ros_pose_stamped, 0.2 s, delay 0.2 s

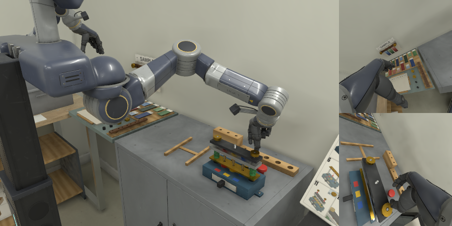R 523 -398 1058, 0 0 -100, 75 66 0, 37, tips 11 24 124, 24 76 126, 6 76 125, -10 40 66, -22 39 59. L 323 331 1302, 0 -1 -100, -97 -26 0, 96, tips 15 12 123, 21 -106 124, 4 -106 125, -13 -107 122, -28 -104 102. Base. Camera -254 -840 1555, 61 69 -40, 74 -67 -2
right_pose: {position: {x: 0.5231, y: -0.3979, z: 1.0577}, orientation: {x: 0.414, y: 0.910, z: 0.002, w: 0.002}}
right_gripper: {position: 0.0366}
right_thumb: {thumb_x: 0.0114, thumb_y: 0.0242, thumb_z: 0.1235}
right_index: {index_x: 0.0236, index_y: 0.0758, index_z: 0.1258}
right_middle: {middle_x: 0.0062, middle_y: 0.0756, middle_z: 0.1254}
right_ring: {ring_x: -0.0099, ring_y: 0.0401, ring_z: 0.0661}
right_little: {little_x: -0.0217, little_y: 0.0394, little_z: 0.0592}
left_pose: {position: {x: 0.3228, y: 0.3314, z: 1.3024}, orientation: {x: 0.794, y: -0.608, z: 0.001, w: 0.004}}
left_gripper: {position: 0.0960}
left_thumb: {thumb_x: 0.0150, thumb_y: 0.0120, thumb_z: 0.1231}
left_index: {index_x: 0.0211, index_y: -0.1057, index_z: 0.1242}
left_middle: {middle_x: 0.0040, middle_y: -0.1062, middle_z: 0.1253}
left_ring: {ring_x: -0.0125, ring_y: -0.1069, ring_z: 0.1215}
left_little: {little_x: -0.0281, little_y: -0.1044, little_z: 0.1022}
base: {forward: 0.0000, left: 0.0000, turn_left: 0.000}

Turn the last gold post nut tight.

right_pose: {position: {x: 0.5119, y: -0.4171, z: 1.0564}, orientation: {x: 0.415, y: 0.910, z: 0.001, w: 0.001}}
right_gripper: {position: 0.0504}
right_thumb: {thumb_x: 0.0138, thumb_y: 0.0101, thumb_z: 0.1246}
right_index: {index_x: 0.0236, index_y: 0.0759, index_z: 0.1258}
right_ring: {ring_x: -0.0099, ring_y: 0.0401, ring_z: 0.0662}
right_little: {little_x: -0.0212, little_y: 0.0393, little_z: 0.0586}
left_pose: {position: {x: 0.3227, y: 0.3299, z: 1.3028}, orientation: {x: 0.794, y: -0.608, z: 0.001, w: 0.003}}
base: {forward: -0.0002, left: 0.0001, turn_left: 0.000}
